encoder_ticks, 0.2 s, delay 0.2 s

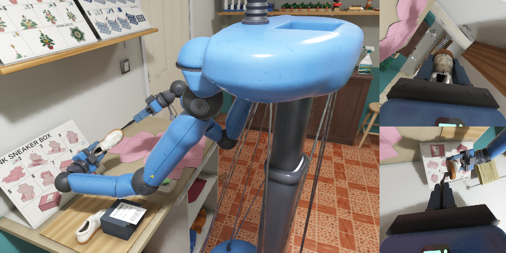R joints -29 14 132 10 -89 3, 510 67 318, 64 55 -54, -57 81 14, 9. L joints 24 27 62 92 -96 -149, 620 212 202, 31 -95 4, 49 20 85, 45. Torso joints 677. Base. Camera -282 793 807, 51 -73 -46, -83 -56 -3
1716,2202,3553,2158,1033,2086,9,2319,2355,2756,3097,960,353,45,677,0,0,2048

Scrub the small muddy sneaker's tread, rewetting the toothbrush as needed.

1719,2195,3616,2167,976,2095,0,2319,2355,2757,3095,963,355,35,677,0,0,2048
